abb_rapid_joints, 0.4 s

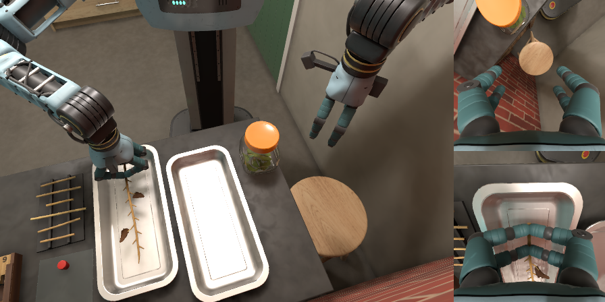R joints 69 50 -76 107 76 -92 -47, 455 -192 38, 0 0 -100, -22 98 0, 0, tips 19 -6 108, 19 6 108, -19 6 108, -19 -6 108. L joints 104 63 -90 111 -80 98 -163, 438 256 189, 0 -1 -100, -84 54 -1, 84, tips 18 50 131, 19 -50 131, -19 -50 131, -19 50 131. Torso joints 615. Base. Camera 771 31 635, -52 2 -86, 5 100 0
T_ROB_R: MoveAbsJ [68.5,49.6,-75.6,107.0,76.1,-91.6,-47.2], vmax, fine, tool0;
T_ROB_R: g_MoveTo 0.0;
T_ROB_R: Set_thumb [18.6,-5.7,107.6];
T_ROB_R: Set_index [18.6,5.6,107.7];
T_ROB_R: Set_middle [-18.6,5.7,107.9];
T_ROB_R: Set_ring [-18.6,-5.6,107.9];
T_ROB_L: MoveAbsJ [103.7,62.6,-90.1,111.0,-79.8,98.4,-163.3], vmax, fine, tool0;
T_ROB_L: g_MoveTo 83.7;
T_ROB_L: Set_thumb [18.4,49.8,131.4];
T_ROB_L: Set_index [18.6,-50.1,131.1];
T_ROB_L: Set_middle [-18.6,-50.4,131.0];
T_ROB_L: Set_ring [-18.6,50.3,131.0];
Set_torso [614.6];
Set_base [0.0,0.0,0.0];

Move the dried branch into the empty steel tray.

T_ROB_R: MoveAbsJ [64.5,49.2,-77.9,104.8,71.9,-86.9,-48.3], vmax, fine, tool0;
T_ROB_R: Set_thumb [18.6,3.8,99.1];
T_ROB_R: Set_index [18.6,-8.9,94.2];
T_ROB_R: Set_middle [-18.6,-9.3,93.4];
T_ROB_R: Set_ring [-18.6,9.4,93.4];
T_ROB_L: Set_middle [-18.6,-50.2,131.0];
T_ROB_L: Set_ring [-18.6,50.0,131.0];
